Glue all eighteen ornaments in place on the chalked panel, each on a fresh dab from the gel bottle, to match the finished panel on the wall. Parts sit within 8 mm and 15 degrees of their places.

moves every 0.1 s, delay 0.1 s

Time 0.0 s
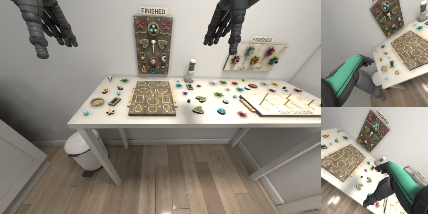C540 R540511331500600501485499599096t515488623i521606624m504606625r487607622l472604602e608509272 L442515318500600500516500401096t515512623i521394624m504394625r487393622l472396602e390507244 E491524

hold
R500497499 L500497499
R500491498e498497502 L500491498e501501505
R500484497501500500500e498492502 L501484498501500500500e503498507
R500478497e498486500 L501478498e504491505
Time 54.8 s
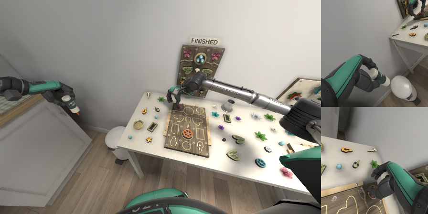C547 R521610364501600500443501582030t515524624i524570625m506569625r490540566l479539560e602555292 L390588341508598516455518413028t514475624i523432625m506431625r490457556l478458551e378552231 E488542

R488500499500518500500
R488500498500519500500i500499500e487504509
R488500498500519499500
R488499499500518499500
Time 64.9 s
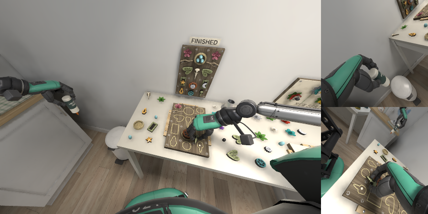C547 R545610308500600500401500515019t515530624i523564625m506563625r490541561l478540556e627531255 L390588341508598516455518413028t515475624i525432626m506431625r490457556l478458551e378552231 E488542

R510505490500487500500
R506505494500492500500
R502503497499496500500
hold
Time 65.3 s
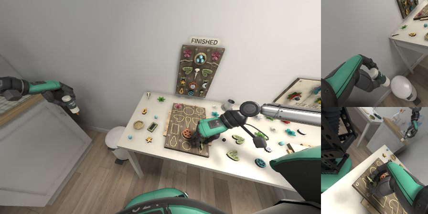C547 R549612304500600501400500495019t515530624i523564625m506563625r490541561l478540556e627531254 L390588341508598516455518413028t515475624i525432626m506431625r490457556l478458551e378552231 E488542

hold
hold
hold
R501502502500498500500t500504499i500498500
R501504503500497500500t500503499
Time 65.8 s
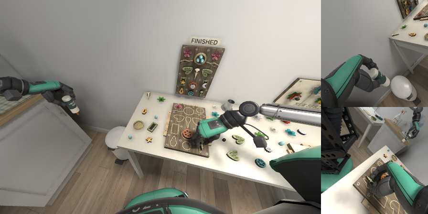C547 R549612304500600500400500494019t515530624i523564625m506563625r490541561l478540556e627531255 L390588341508598516455518413028t515475624i525432626m506431625r490457556l478458551e378552231 E488542

R501506502500498500500m500499500r500500501
R500508500l501500501
R500507500t500502500r500500502
R500505500i500499499
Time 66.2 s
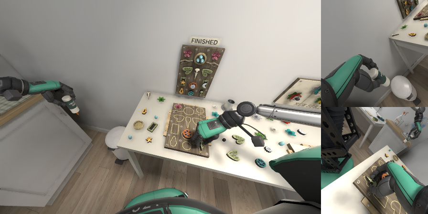C547 R549615305500600500400500491019t515529624i524564626m506563626r490541562l478540556e627533256 L390588341508598516455518413028t515475624i525432626m506431625r490457556l478458551e378552230 E488542

Rl500499501
hold
R500500500i500499500r500500501
hold
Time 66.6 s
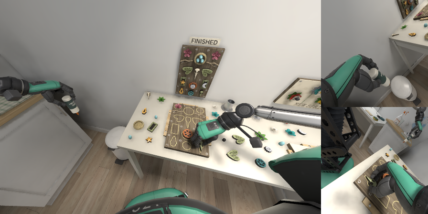C547 R549617305500600500400500491019t515529625i524564625m506563626r490541563l478539557e627533257 L390588341508598516455518413028t515475624i525432626m506431625r490457556l478458551e378552231 E488542

hold
R500501500
hold
hold
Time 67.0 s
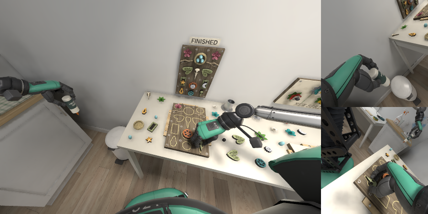C547 R549617305500600500400500491019t515529625i524564625m506563626r490541564l478539557e627533257 L390588341508598516455518413028t515475624i525432626m506431625r490457556l478458551e378552231 E488542

hold
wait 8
R501500499
hold
R500500500
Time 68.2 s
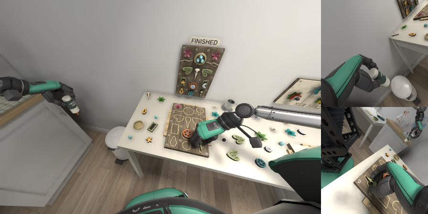C547 R549617305500600500400500491019t514529625i524564625m506563626r490541564l478539557e627533257 L390588341508598516455518413028t515475624i525432626m506431625r490457556l478458551e378552231 E488542

R500499500
Li498505498
hold
hold
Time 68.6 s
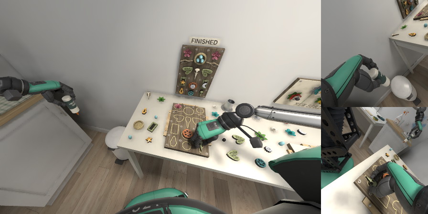C547 R549616305500600500400500491019t514529625i524564625m506563626r490541564l478539557e627533257 L390588341508598516455518413028t515475624i524432625m506432625r490457556l478458551e378552231 E488542

hold
hold
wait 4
R500499500
hold
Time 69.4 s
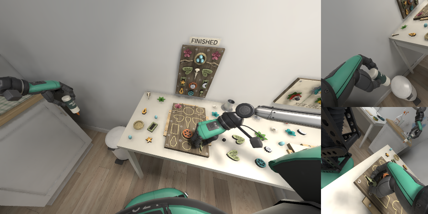C547 R549616305500600500400500491019t514529625i524564625m506563626r490541564l478539557e627533257 L390588341508598516455518413028t515475624i523432625m506432625r490457556l478458551e378552231 E488542

hold
hold
Rt501501500i500499500m500499500
Rt501500500i500501500m500499500
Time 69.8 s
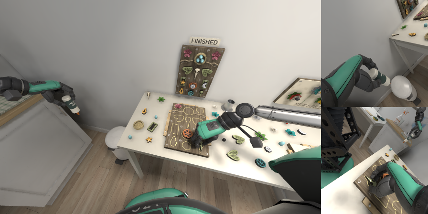C547 R549616305500600500400500491019t514529625i524564625m506563626r490541564l478539557e627533257 L390588341508598516455518413028t515475624i523432625m506432625r490457556l478458551e378552231 E488542

Rt500499500m500501500 Lt500491498i500504499
Rt499498500i500502500m500502500
Rt499498500i500503500m500503500
Rt500497500i500503500m500504500
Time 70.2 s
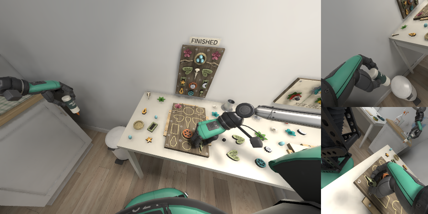C547 R549616305500600500400500491023t515527625i524566626m506564626r490541564l478539557e627533257 L390588341508598516455518413028t515475624i524432625m506432625r490457556l478458551e378552231 E488542

Rt500499500r500500501l500500501
Rr500500502l500500502
hold
Ri500499500
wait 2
R500492499 L508499498500501500500
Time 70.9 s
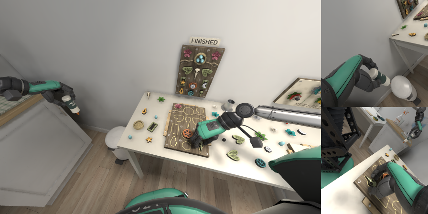C547 R549616305500600500400500491027t514526625i524567626m506568626r490541566l478539559e627533257 L390588341508598516455518413028t515475624i524432625m506432625r490457556l478458551e378552231 E488542

R504484499500501500500t501499500i500502500m500501500 L518499497
R518480499500506500500t501496500i500504500m500504500e503486478 L532500494500503500500
R533481498500511500500e503481465 L544500491500504500500
R544487497500516500500 L552499490500505500500
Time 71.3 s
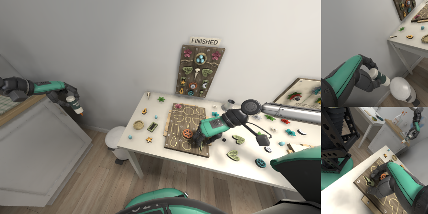C547 R553611304500600500400500495030t515524625i524569626m506569626r490541566l478539559e628529252 L398588340508598516453518414028t515475624i524432625m506432625r490457556l478458551e378552229 E488542

R551495497500518500500 L555499490500505500500
R553499498500519500500 L556499490500505499500
R553500498500519500500 L555500490500505499500
R553500497500519500500 L555499491500505500500
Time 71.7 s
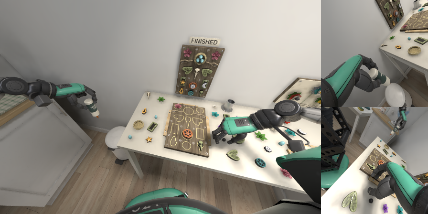C547 R574607304500600500402500521034t515522625i524571626m506572626r490541566l478539559e627520234 L421588336509598515447518417028t515475624i524432625m506432625r490457556l478458551e378553230 E488542

R553500497500519499500 L555499491500505500500
R554500498500518499500 L555499490500505499500e508508518
R554501498499518500500 L554500490500505499500e510508520
R552503497499519500500 L555500490500505500500
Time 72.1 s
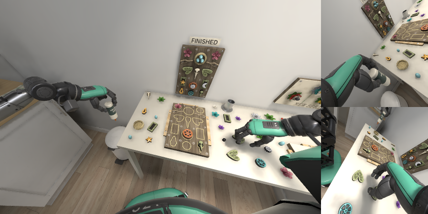C547 R598607302500600500412500548034t515522625i524571626m506572626r490541566l478539559e624516222 L446588332511598515441518422028t515475624i524432625m506432625r490457556l478458551e381557237 E488542

R550507497500519499500 L555499490500505500500
R547512498500518499500 L555499490500505500500
R541516498500516499500 L555499490500505500500
R529515499500512499500 L555500490500505500500
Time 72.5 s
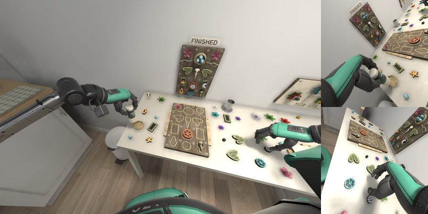C547 R620610301500600500429500571034t515522625i524571626m506572626r490541566l478539559e624518218 L470588329512598514435518426028t515475624i524432625m506432625r490457556l478458551e388562248 E488542

R518511499500508499500 L554500491500505499500
R508506500 L554499491500505499500e530508529
R501502500500501500500 L554499490500505500500m500505498e533506529
L554499490500505500500e536506527
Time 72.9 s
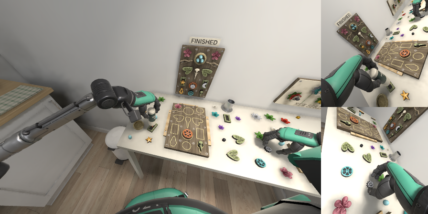C547 R629616301500600500439500579034t515522625i524571626m506572626r490541566l478539559e624520218 L494588325513598513430518431028t515475624i524432625m506432625r490457556l478458551e400567261 E488542

L554500490500505500500e538505525
L554500490501505500500
L553500491501504499500
L544501492500504499500
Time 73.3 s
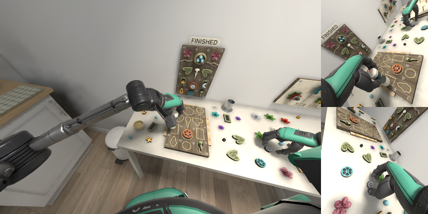C547 R629616301500600500439500579034t515522625i524571626m506572626r490541566l478539559e624520218 L518589321513598512425518437028t515475624i524432625m506432625r490457556l478458551e417569272 E488542

L532503494
R500499499 L517506497
L506508498501501499500
L501505499
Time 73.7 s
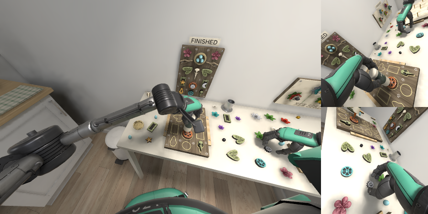C547 R629616300500600500439500579034t515522625i524571626m506572626r490541566l478539559e624520218 L533591318514598511422518440028t515475624i524432625m506432625r490457556l478458551e428571276 E488542

L500500500500500500500
L500496503
L502491508
L505491521
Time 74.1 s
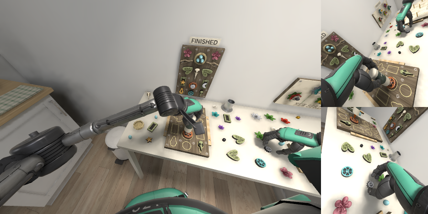C547 R629615301500600500439500579034t515522625i524571626m506572626r490541566l478539559e624520218 L534591319514598511422518440028t515475624i524432625m506432625r490457556l478458551e429571277 E488542

L508495534
L509500540
L508503537
L505507525
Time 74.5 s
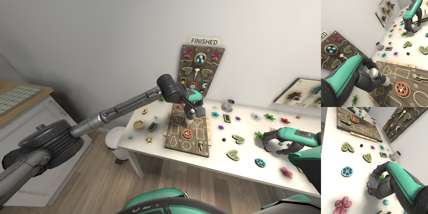C547 R629615301500600500439500579034t515522625i524571626m506572626r490541566l478539559e624520218 L537589331514598511422518440028t515475624i524432625m506432625r490457556l478458551e435567280 E488542

L502510513
L501510505
L500508501
L500505500
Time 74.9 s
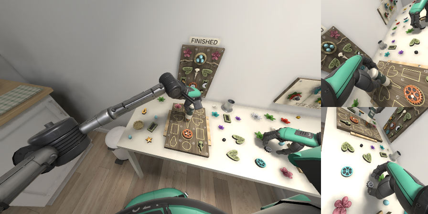C547 R629615301500600500439500579034t515522625i524571626m506572626r490541566l478539559e624520218 L538593339514598511422518440028t515475624i524432625m506432625r490457556l478458551e439567281 E488542

L500501500
L500494500e498495502
L499488500
L499486500
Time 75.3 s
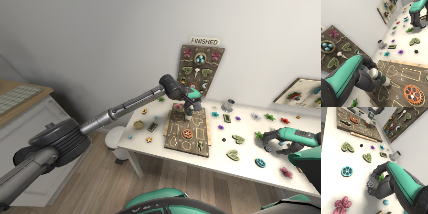C547 R629615301500600500439500579034t515522625i524571626m506572626r490541566l478539559e624520218 L538593339515598511422518440028t515475624i524432625m506432625r490457556l478458551e438567281 E488542

L500487500
L500491499
hold
hold
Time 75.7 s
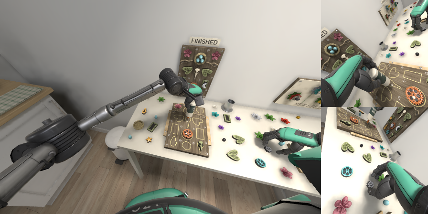C547 R629615301500600500439500579034t515522625i524571626m506572626r490541566l478539559e624520218 L538588339515598511422518440028t515475624i524432625m506432625r490457556l478458551e438565282 E488542

hold
R501501501
R502502501500501500500
R502504501
